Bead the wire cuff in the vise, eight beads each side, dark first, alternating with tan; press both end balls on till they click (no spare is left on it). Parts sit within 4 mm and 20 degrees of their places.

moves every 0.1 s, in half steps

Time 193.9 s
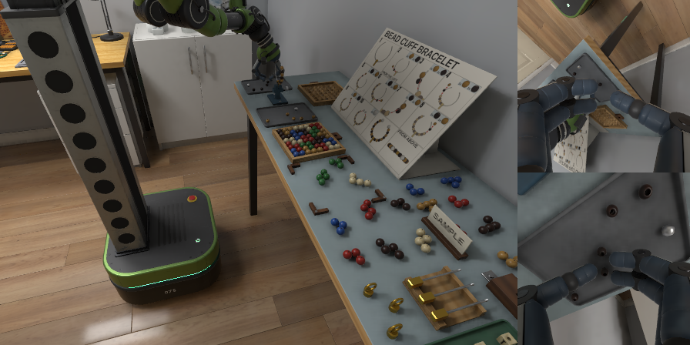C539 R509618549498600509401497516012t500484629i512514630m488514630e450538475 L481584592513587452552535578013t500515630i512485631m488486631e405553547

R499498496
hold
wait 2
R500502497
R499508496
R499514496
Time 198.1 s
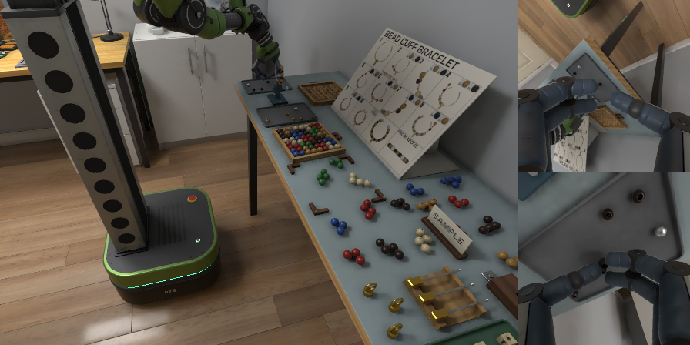C539 R507614548497599514402495517002t500489629i512510631m488507630e448541470 L481584592513587452552535578013t500515630i512485631m488486631e405553547

R484394470534508511500
R494390463538508516500
R514392452541506518500
R531396443544504521500
R542398435544502521500
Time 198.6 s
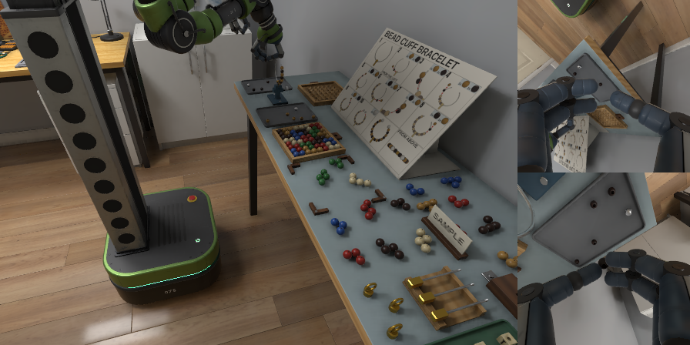C539 R508593541488591539404480519002t500489629i512510631m488507630e444548455 L481584592513587452552535578013t500515630i512485631m488486631e405553547

R544400431541502521500
R537414432540504520500
R528434435535504518500
R521462439535504516500
R518484445533504516500
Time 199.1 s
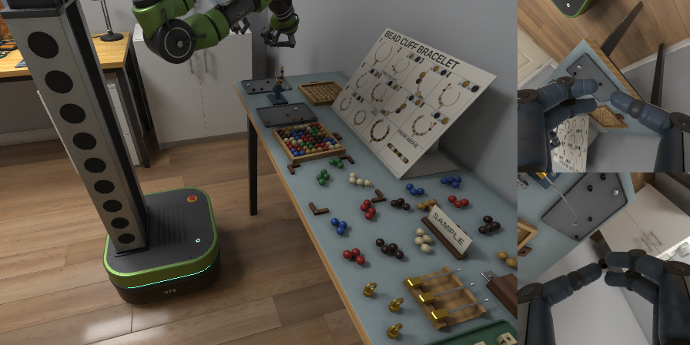C539 R515577529478575562408462513002t500489629i512510631m488507630e444550446 L481584592513587452552535578013t500515630i512485631m488486631e405553547

R514508452531504514500
R514520460528504514500
R511528466524502513500
R510528473521502510500
R506528477517502508500
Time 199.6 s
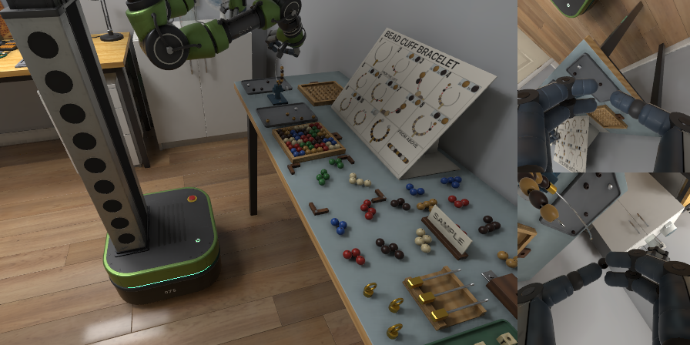C539 R518580521473559576413452507002t500489629i512510631m488507630e442551440 L481584592513587452552535578013t500515630i512485631m488486631e405553547

R503526483514502506500 L499498499
R501520490
R500514494
R500506497503500500500
hold
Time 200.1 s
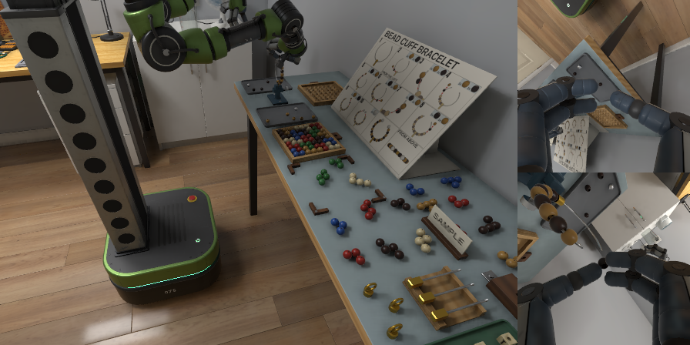C539 R518584520472554580414449504002t500489629i512510631m488507630e441552438 L481584592513587452552535578013t500515630i512485631m488486631e405553547

R499500499
hold
L499498499
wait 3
R497502500
R494504503
R494508506
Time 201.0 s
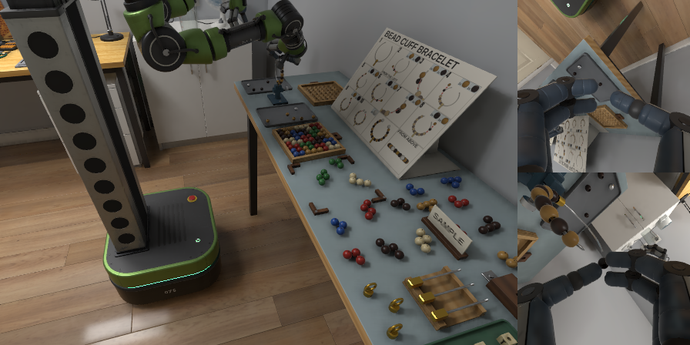C539 R518584520472553580414449504002t500489629i512510631m488507630e441552438 L481584592513587452552535578013t500515630i512485631m488486631e405553547

R493508507
R493508507
R493508507
R494508508
R496508507
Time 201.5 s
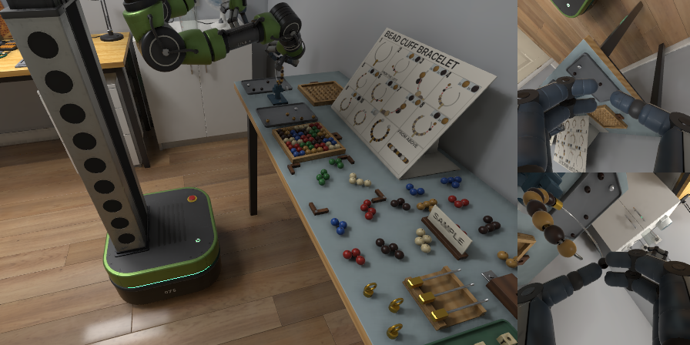C539 R517586522472553580414449504002t500489629i512510631m488507630e441552439 L481584592513587452552535578013t500515630i512485631m488486631e405553547

R497506508
R497506508
R496508510
R494508508
R496508507
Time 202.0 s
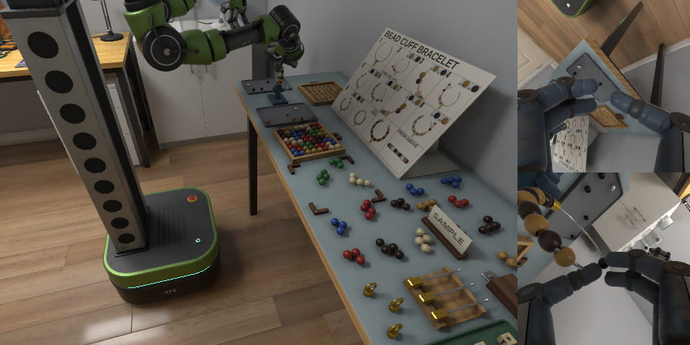C539 R517588524472553580414449504002t500489629i512510631m488507630e441552439 L481584592513587452552535578013t500515630i512485631m488486631e405553547

R496506504
R497504503
hold
hold
hold
Rt500501500
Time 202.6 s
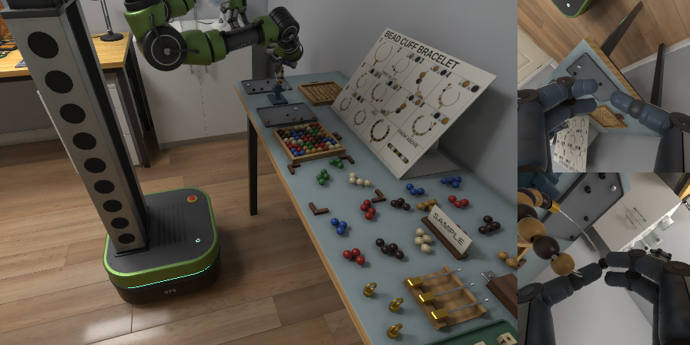C539 R516589525472553580414449504002t500490629i512510631m488507630e441552439 L481584592513587452552535578013t500515630i512485631m488486631e405553547

Rt500501500i500499499
Rt500499500i500501500m500501500
Rt500498500i500502500m500503500
Rt500496500i500504500m500504500
Rt500496500m500505500
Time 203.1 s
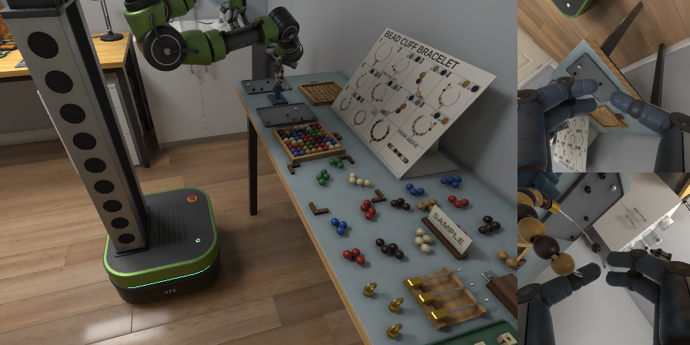C539 R516589525472553580414449504006t500488629i512512631m488510630e441552439 L481584592513587452552535578013t500515630i512485631m488486631e405553547

Rm500504501
Ri500501499m500503501
Ri500500499
R500494494
R501488487
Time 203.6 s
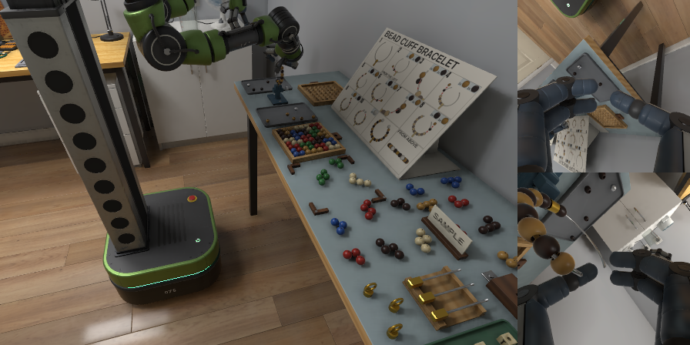C539 R516589524472553580414449504012t500485629i512514631m488514630e441552439 L481584592513587452552535578013t500515630i512485631m488486631e405553547

R506478475
R511466463497500500500
R521452453489502497500
R530444445479502493500
R533448439469502489500
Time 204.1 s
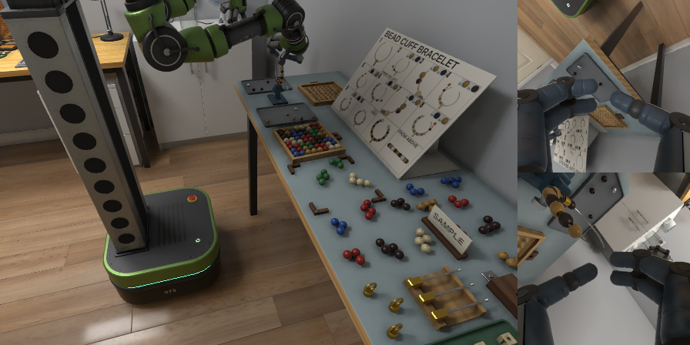C539 R520581516474559576413451508012t500485629i512514631m488514630e442552438 L481584592513587452552535578013t500515630i512485631m488486631e405553547

R530464431462502484500
R521496425456502484500
R513526419455504486500
R506550421455502486500
R501566425453502484500
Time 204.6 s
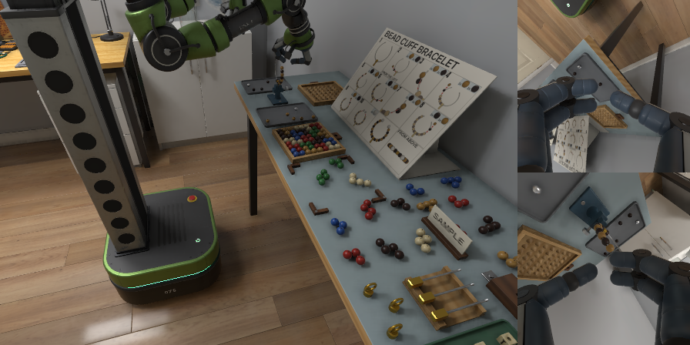C539 R525584501482581555409465523012t500485629i512514631m488514630e442551438 L481584592513587452552535578013t500515630i512485631m488486631e405553547

R500576435453502484500
R501580445452502486500
R500584455453500487500
R500586466456500487500
R499582473459498487500
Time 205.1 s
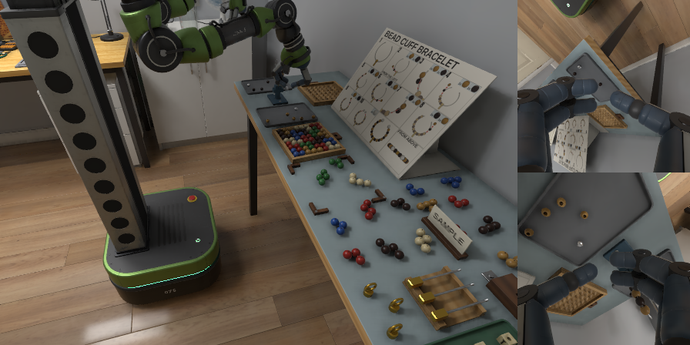C539 R525601490491596527407482532012t500485629i512514631m488514630e439552438 L481584592513587452552535578013t500515630i512485631m488486631e405553547

R500578477463500489500
R499568482466500492500
R499560484470500493500
R500550489476500493500
R499542490482498493500
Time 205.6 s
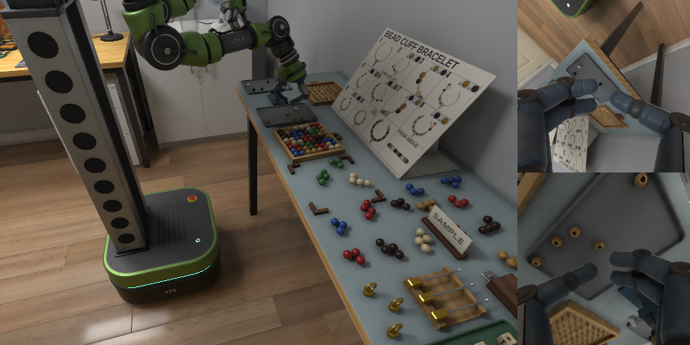C539 R526614486497600505406495534012t500485629i512514631m488514630e439552440 L481584592513587452552535578013t500515630i512485631m488486631e405553547

R500530494487500496500
R499522496492500497500
hold
hold
hold
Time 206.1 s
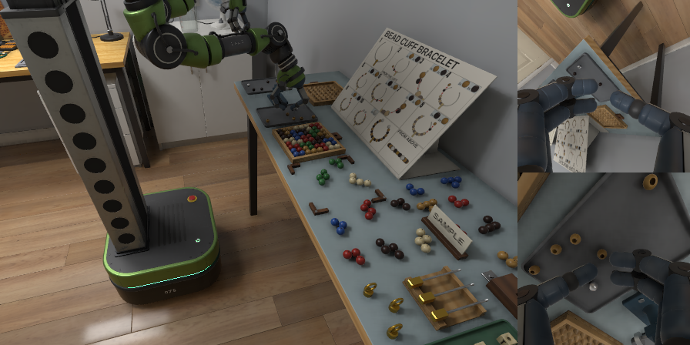C539 R526618486498600500406498534012t500485629i512514631m488514630e440552442 L481584592513587452552535578013t500515630i512485631m488486631e405553547

hold
R497504497
R499508496
R499516496
R499520496
R499520496
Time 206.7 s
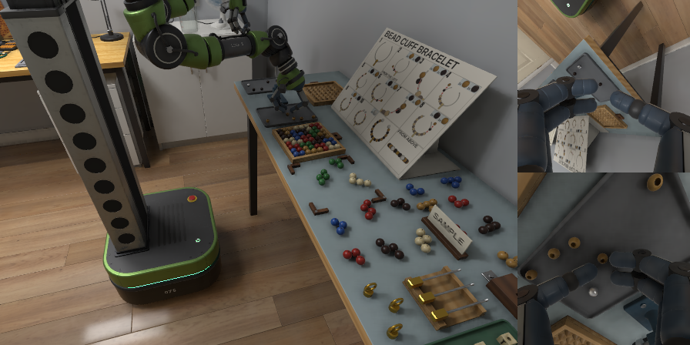C539 R526621485498600500406498534012t500485629i512514631m488514630e440552442 L481584592513587452552535578013t500515630i512485631m488486631e405553547

R499518499
R499512499
R499508499
R499504499
hold
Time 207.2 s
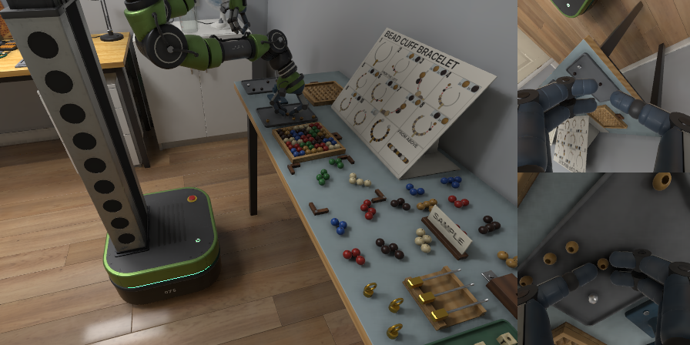C539 R526623485498600500406498534012t500485629i512514631m488514630e440551442 L481584592513587452552535578013t500515630i512485631m488486631e405553547

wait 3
R497500500
hold
Rt500499500
hold
hold
Rt500504500i500495500m500495500
hold
Rt500504500i500495500m500495500
Rt500504500i500495500m500495500
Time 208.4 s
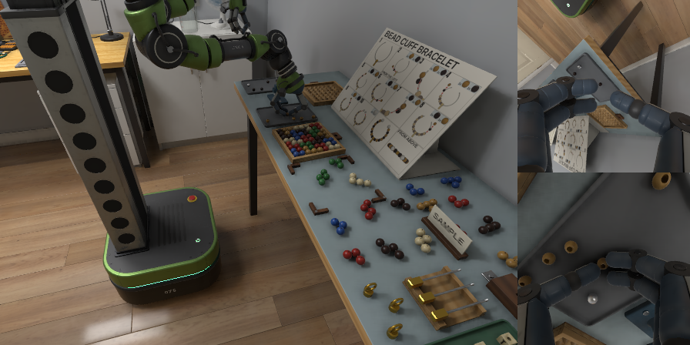C539 R526623485498600500406498534005t500488629i512511631m488509631e440551442 L481584592513587452552535578013t500515630i512485631m488486631e405553547

Rt500499500i500500499m500495500
Rt500501500i500499499m500500499
hold
Ri500498500m500501500
hold
Ri500498499
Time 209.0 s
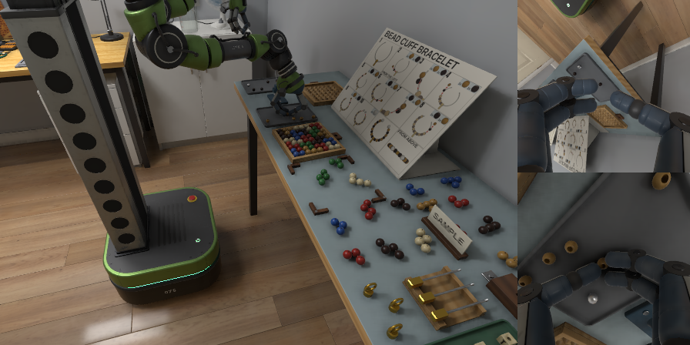C539 R526623485498600500406498534003t500489629i512510631m488507630e440551442 L481584592513587452552535578013t500515630i512485631m488486631e405553547

Rt500501499
hold
hold
R499496499
R499492499
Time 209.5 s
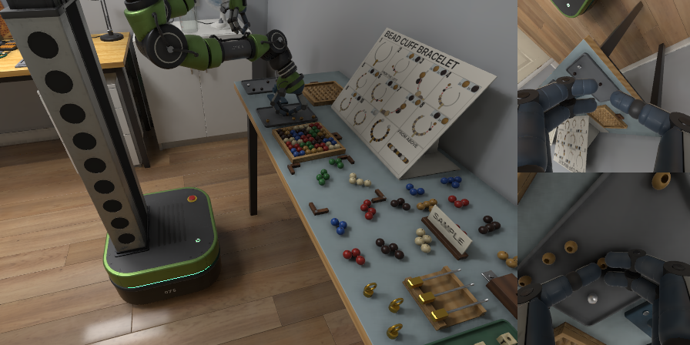C539 R526623485498600500406498534003t500489629i512510631m488507630e440551442 L481584592513587452552535578013t500515630i512485631m488486631e405553547

R499486499
R499474499503500500500
R499458501506498503500
R500442506514498506500
R499426513521496510500
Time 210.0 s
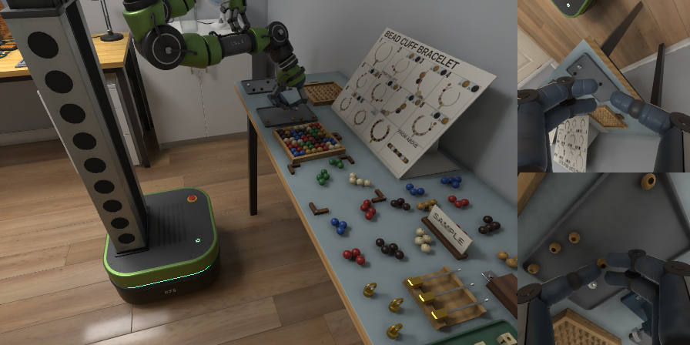C539 R526616486496600505406495533003t500489629i512510631m488507630e440552441 L481584592513587452552535578013t500515630i512485631m488486631e405553547

R497412517531496514500
R497402523538494516500
R497396528542494517500
R497394531545496517500
R496396538545496517500
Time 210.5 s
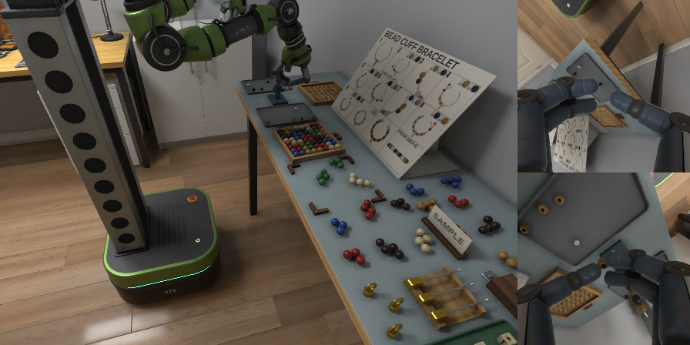C539 R525596492485594531406477526003t500489629i512510631m488507630e441552439 L481584592513587452552535578013t500515630i512485631m488486631e405553547

R496400547547498518500
R497406557544498518500
R496416561542500517500
R493432564540500514500
R489456562537500514500
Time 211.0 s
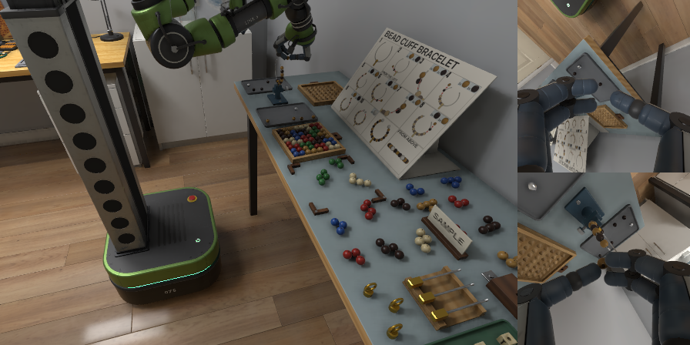C539 R524579505475579557410460516003t500489629i512510631m488507630e446550440 L481584592513587452552535578013t500515630i512485631m488486631e405553547

R484480558533500513500
R482502552530502510500
R479518547525502508500
R477528540524502507500
R479530533518502507500
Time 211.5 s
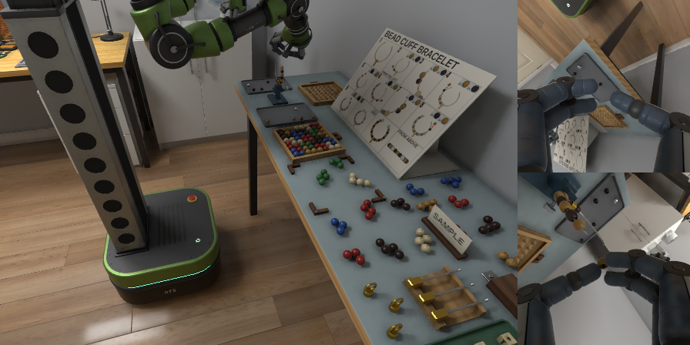C539 R520580516471565570413452508003t500489629i512510631m488507630e445551440 L481584592513587452552535578013t500515630i512485631m488486631e405553547

R482528527516502504500
R486522520
R490516513507500501500
R493510507
hold
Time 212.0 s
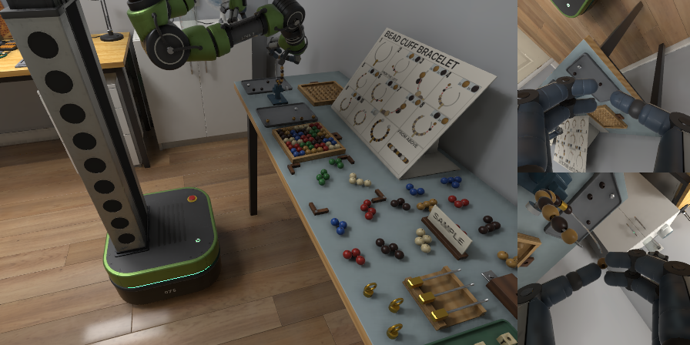C539 R518584519470560574414449505003t500489629i512510631m488507630e443551440 L481584592513587452552535578013t500515630i512485631m488486631e405553547

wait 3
R499500499
R499502501
R496504504
R494506506
R493508507
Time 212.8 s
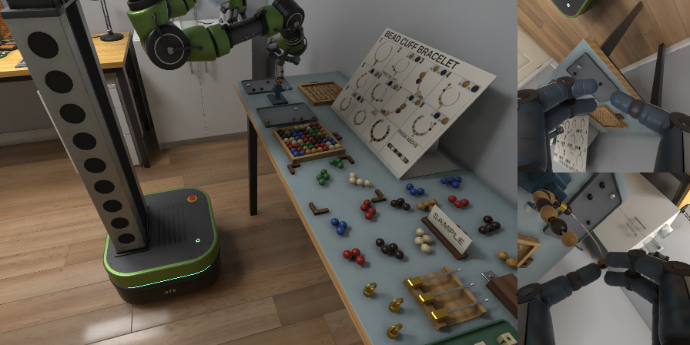C539 R518585520469560574414449505003t500489629i512510631m488507630e443551440 L481584592513587452552535578013t500515630i512485631m488486631e405553547

R494508508
R494508508
R496508510
R494508508
R496506507
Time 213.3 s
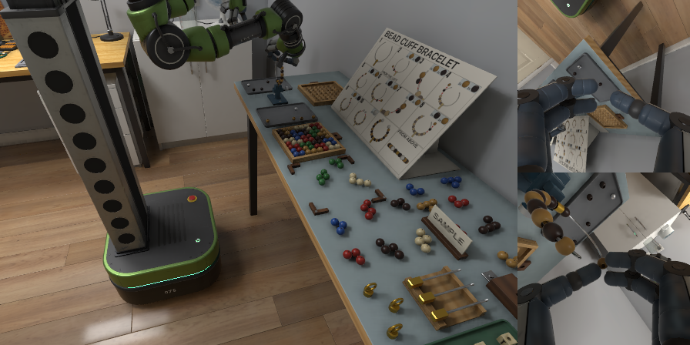C539 R517587522469560574414449505003t500489629i512510631m488507630e443551440 L481584592513587452552535578013t500515630i512485631m488486631e405553547

R496506507
R497508508
R497508508
R496506507
R496504504
